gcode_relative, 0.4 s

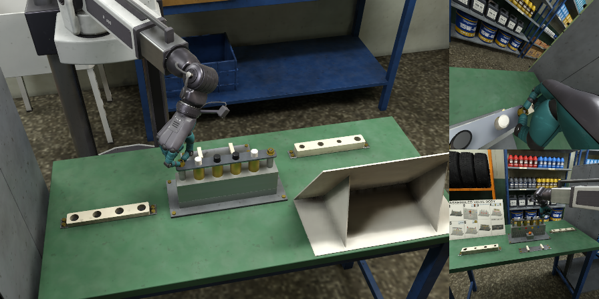R 637 191 150, 2 1 -100, 60 -80 0, 0, tips 18 35 104, 19 60 105, 7 32 72, -8 28 66, -17 30 58. Base. Camera 1531 130 1014, -72 14 -68, 21 98 -1

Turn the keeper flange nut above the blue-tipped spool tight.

G91 G1 X0.9 Y-0.4 Z-0.5 A-0.3 B0.0 C4.5 S0.0
M100 (thumb) -1.1 -9.3 4.7
M100 (index) -2.0 11.3 5.9
M100 (middle) 0.1 0.0 1.2
M100 (ring) 0.2 0.4 1.2
